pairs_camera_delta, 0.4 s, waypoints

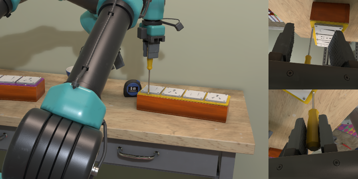R 57 -124 1346, -3 95 31, 44 29 -85, 20. L -73 -86 1428, 40 91 -3, 53 -21 83, 57. Camera 506, 3 -95 -31

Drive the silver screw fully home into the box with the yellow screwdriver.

R: position x=-1 y=+3 z=-1 rotation rx=-1.6 ry=+46.5 rz=+15.0 grip=-20 | L: position x=+0 y=+0 z=+0
